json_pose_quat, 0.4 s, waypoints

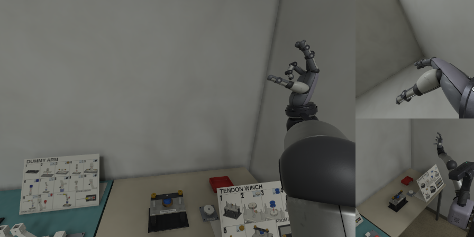R 445 -395 801, 35 69 63, -5 -66 75, 81, tips 13 -11 103, 20 89 104, 5 89 105, -8 34 55. Base. Head -17 19. Camera 140 -29 798, 90 -27 -33, -29 -96 0
{"arm": {"position": [0.445, -0.395, 0.801], "rotation": [0.095, 0.155, 0.402, 0.898], "gripper": 0.081, "thumb": [0.013, -0.011, 0.103], "index": [0.020, 0.089, 0.104], "middle": [0.005, 0.089, 0.105], "ring": [-0.008, 0.034, 0.055]}, "base": [0.000, 0.000, 0.000], "head": [-0.295, 0.339]}

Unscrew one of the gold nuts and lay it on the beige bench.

{"arm": {"position": [0.406, -0.472, 0.716], "rotation": [0.145, 0.006, 0.022, 0.989], "thumb": [0.013, -0.010, 0.103], "index": [0.019, 0.089, 0.104]}}
